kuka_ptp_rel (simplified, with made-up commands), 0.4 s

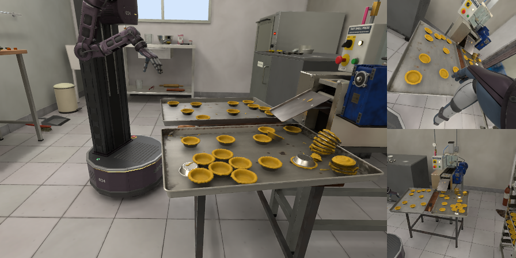R joints -27 6 -26 142 -20 -81 21, 279 -77 212, 0 1 -100, 100 0 0, 81, tips 13 -10 103, 18 89 104, 3 90 105, -11 90 102, -24 88 86. Torso joints 667. Base. Camera 912 -1109 359, -33 87 -37, 93 37 2

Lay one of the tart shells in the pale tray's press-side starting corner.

PTP_REL {A1 -0.12, A2 0.75, A3 1.01, A4 0.22, A5 1.45, A6 0.31, A7 0.13}
SET_base({forward -8.0, left 68.5, turn_left 0.07})
